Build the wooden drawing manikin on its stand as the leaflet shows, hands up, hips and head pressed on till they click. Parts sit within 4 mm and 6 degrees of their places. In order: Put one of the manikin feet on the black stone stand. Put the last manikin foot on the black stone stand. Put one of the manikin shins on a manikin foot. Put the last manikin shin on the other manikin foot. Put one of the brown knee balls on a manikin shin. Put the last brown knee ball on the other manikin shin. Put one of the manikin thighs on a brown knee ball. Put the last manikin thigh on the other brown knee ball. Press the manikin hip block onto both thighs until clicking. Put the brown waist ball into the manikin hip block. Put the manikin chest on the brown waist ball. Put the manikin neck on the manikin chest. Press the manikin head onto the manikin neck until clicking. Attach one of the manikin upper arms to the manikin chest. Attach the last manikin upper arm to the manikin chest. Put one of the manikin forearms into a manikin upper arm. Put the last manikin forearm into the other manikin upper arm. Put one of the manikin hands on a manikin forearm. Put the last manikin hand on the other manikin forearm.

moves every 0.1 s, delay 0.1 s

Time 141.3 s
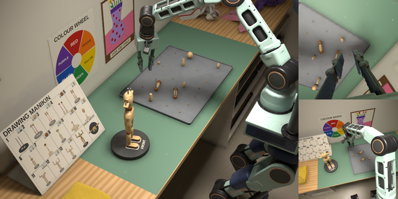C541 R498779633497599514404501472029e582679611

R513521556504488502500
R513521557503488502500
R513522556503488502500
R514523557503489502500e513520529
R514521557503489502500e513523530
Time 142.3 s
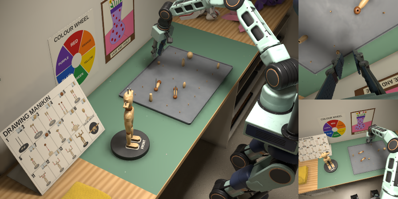C541 R511803695484597519424500435029e593702640

R506520528502496501500
R503520516502497501500
R501516507
R500509501
R500503500
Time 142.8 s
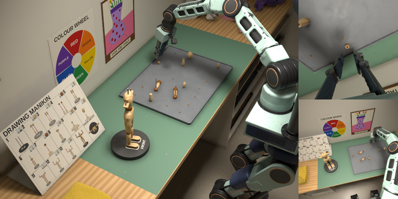C541 R514813708481596520429501430029e593713646

hold
hold
R499508499
R499516499
R499519499
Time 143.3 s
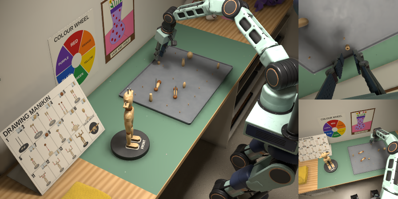C541 R514817708481596520429501430029e593714646

R499517500
R500514500
R501510501
R500505501500499500500
R500502500
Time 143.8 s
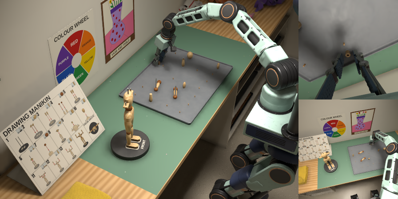C541 R514824708481596520429501430029e591719647

hold
R500499500500500500471
hold
hold
hold
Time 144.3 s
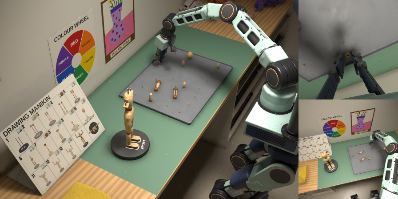C541 R514824708481596520429501429016e591720647

hold
hold
hold
hold
R500491500e505496501
R500481498
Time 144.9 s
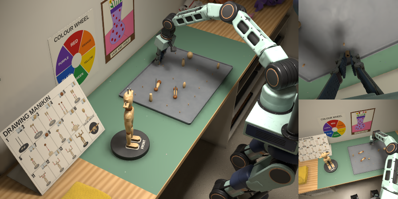C541 R514824708481596520430501429013e591720647

R499472492500499500500
R495467483500498500500
R492465468500497500500
R489468455499496500500
R488470448499495499500
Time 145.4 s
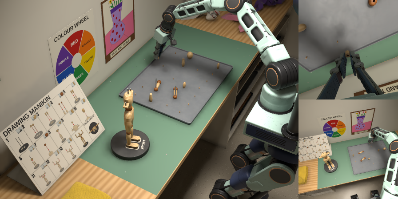C541 R512808698480596520432501427013e594706644

R488472446499494499500e502467480
R487472445499494500500e502470480
R487472446499494500500e501472479
R487472446499493499500e500475478
R487472446499493499500e500478478
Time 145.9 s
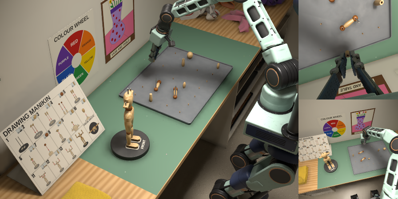C541 R505792668478596518440501420013e596687632

R487472445499493500500e500479477
R487472446500493500500e499480478
R487472446500492499500
R487472446499492499500
R487473446499493500500
